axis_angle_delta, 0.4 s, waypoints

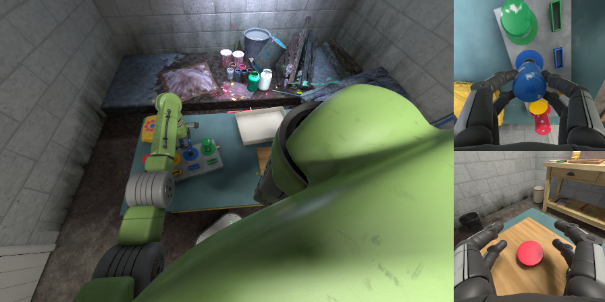R 44 -643 67, -91 -21 -34, -23 97 0, 83, tips 19 -50 146, 18 50 147, -18 50 146, -18 -50 147. L 544 -124 155, 0 0 -100, -85 53 0, 35, tips 19 26 146, 18 -26 146, -18 -25 146, -18 25 146. Base. Head -37 60. Camera 86 -43 801, 39 -29 -87, -60 -80 0

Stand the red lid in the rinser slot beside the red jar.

right position: 0.1 0.1 -1.5; rotation: 0.03 -0.45 0.89 0.1; gripper: 6.2; thumb: 0.0 1.3 0.0; index: 0.0 -1.2 0.0; middle: 0.0 -1.2 0.0; ring: 0.0 1.1 0.0
left position: 0.0 -0.1 -2.0; rotation: -0.90 -0.43 0.01 1.1; gripper: 2.0; thumb: -0.1 -1.3 -0.4; index: 0.1 2.1 -0.7; middle: 0.1 2.0 -0.7; ring: 0.1 -1.9 -0.6
base: 0.0 0.0 0.0
